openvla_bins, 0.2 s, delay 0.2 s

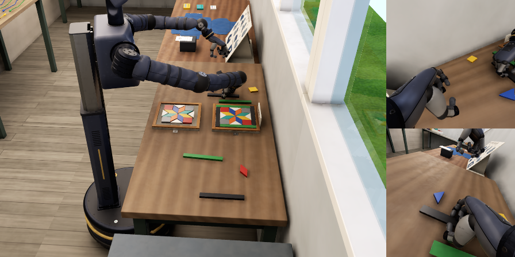R 163 -180 2136, -34 73 60, 9 -61 79, 8, tips 18 30 106, 18 62 107, 6 43 73, -10 40 64, -22 39 58. L 155 -410 2266, 2 96 27, -100 0 7, 19, tips 17 -23 106, 17 -70 108, 6 -44 74, -10 -40 66, -22 -39 59. Base. Camera 1095, 0 -81 -58

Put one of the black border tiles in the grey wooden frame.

125 119 120 128 126 126 0 128 129 128 128 126 128 128 128 127 128 128 127 129 128 127 128 128 128 128 128 128 52 128 128 128 128 128 128 128 128 128 128 128 128 128 128 128 128 128 128
